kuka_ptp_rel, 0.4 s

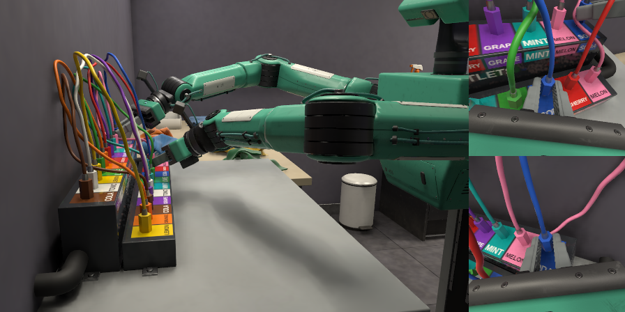R joints 109 41 -115 79 -88 20 16, 853 -223 145, 78 41 -47, 47 -88 1, 19. L joints 95 12 -100 85 -144 46 75, 762 -118 80, 78 -41 -46, -47 -88 0, 19. Torso joints 520. Base. Camera 727 880 335, -16 -96 -23, -99 17 0

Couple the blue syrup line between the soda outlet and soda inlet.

R: PTP_REL {A1 -1.07, A2 -0.20, A3 -0.33, A4 -0.34, A5 -0.75, A6 -1.06, A7 0.41}
R: GRIP(0.5)
L: PTP_REL {A1 -0.63, A2 -0.37, A3 -1.05, A4 -0.48, A5 -1.24, A6 -0.69, A7 1.31}
L: GRIP(0.0)
SET_torso({t1 -3.4})
